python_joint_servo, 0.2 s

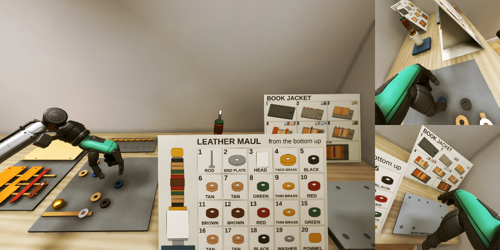R joints 88 110 -54 128 -92 78 -144, 379 -425 251, 0 0 -100, 97 -26 0, 96, tips 15 -12 123, 21 106 124, 4 106 125, -13 107 122, -28 104 102. L joints 55 64 -38 92 108 -86 -45, 475 284 96, -19 -8 -98, -35 94 -1, 25, tips 15 -19 124, 16 -74 126, 7 -44 74, -10 -40 66, -21 -39 59. Torso joints 228. Base. Camera 158 7 464, 87 6 -49, 7 -100 -1
right.servo_j([1.544, 1.917, -0.951, 2.232, -1.609, 1.369, -2.512])
right.gripper.move(0.096)
right.move_thumb(0.015, -0.012, 0.123)
right.move_index(0.021, 0.106, 0.124)
right.move_middle(0.004, 0.106, 0.125)
right.move_ring(-0.013, 0.107, 0.122)
right.move_little(-0.028, 0.104, 0.102)
left.servo_j([0.964, 1.110, -0.660, 1.598, 1.885, -1.493, -0.789])
left.gripper.move(0.025)
left.move_thumb(0.015, -0.019, 0.124)
left.move_index(0.016, -0.074, 0.126)
left.move_middle(0.007, -0.044, 0.074)
left.move_ring(-0.010, -0.040, 0.066)
left.move_little(-0.021, -0.039, 0.059)
torso.move(0.228)
base.move(0.000, 0.000, 0.000)

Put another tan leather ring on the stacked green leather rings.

right.servo_j([1.544, 1.917, -0.951, 2.232, -1.610, 1.369, -2.512])
left.servo_j([0.873, 1.186, -0.643, 1.585, 1.924, -1.522, -0.994])
left.gripper.move(0.024)
left.move_thumb(0.014, -0.019, 0.124)
